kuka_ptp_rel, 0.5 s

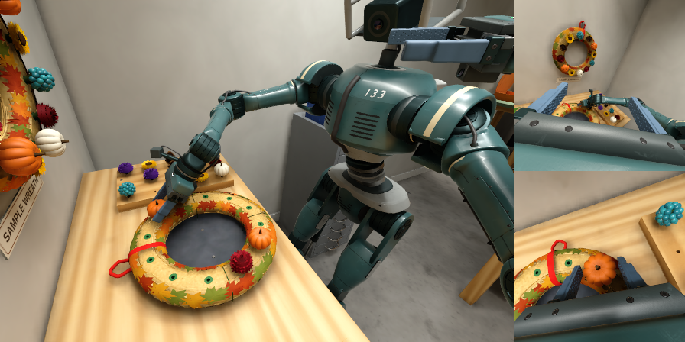R joints 77 22 -87 80 -139 71 72, 643 -93 58, 64 -6 -77, -10 -100 0, 64. L joints 53 50 26 140 -82 86 33, 309 218 471, 71 -70 -7, -70 -71 11, 110. Torso joints 414. Base. Camera 649 443 473, -42 -75 -51, -89 46 5

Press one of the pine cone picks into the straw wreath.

R: PTP_REL {A1 3.78, A2 6.37, A3 2.81, A4 7.08, A5 4.44, A6 2.99, A7 -4.17}
R: GRIP(54.3)
L: PTP_REL {A1 0.07, A2 0.04, A3 -0.11, A4 -0.01, A5 -0.03, A6 -0.04, A7 0.03}
